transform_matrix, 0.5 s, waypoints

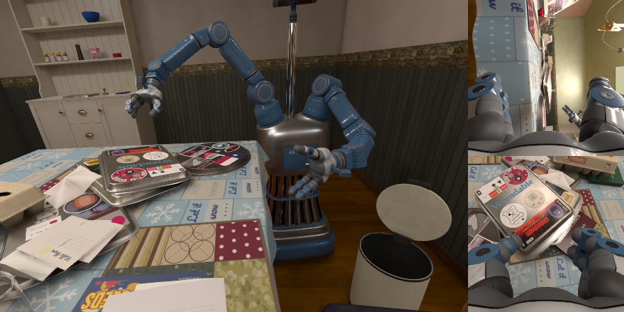R 297 -693 947, 70 -25 -67, -28 -96 7, 66, tips 0 -45 116, 15 43 117, -15 43 118. L 648 -185 804, 35 -94 0, 0 0 100, 115, tips 0 72 116, 15 -71 118, -15 -71 118. Camera 1192 -394 1092, -92 5 -38, 8 99 -6
right matrix: 0.656 -0.280 0.701 0.297 -0.141 -0.958 -0.251 -0.693 0.742 0.066 -0.668 0.947; gripper: 0.066; thumb: 0.000 -0.045 0.116; index: 0.015 0.043 0.117; middle: -0.015 0.043 0.118
left matrix: 0.938 -0.002 0.345 0.648 0.345 0.000 -0.938 -0.185 0.002 1.000 0.000 0.804; gripper: 0.115; thumb: 0.000 0.072 0.116; index: 0.015 -0.071 0.118; middle: -0.015 -0.071 0.118

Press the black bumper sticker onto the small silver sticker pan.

right matrix: 0.650 -0.358 0.671 0.273 -0.226 -0.933 -0.280 -0.681 0.726 0.030 -0.687 0.962; index: 0.015 0.044 0.117; middle: -0.016 0.043 0.117
left matrix: 0.938 -0.006 0.347 0.648 0.347 -0.003 -0.938 -0.185 0.006 1.000 -0.001 0.804; thumb: 0.000 0.071 0.116
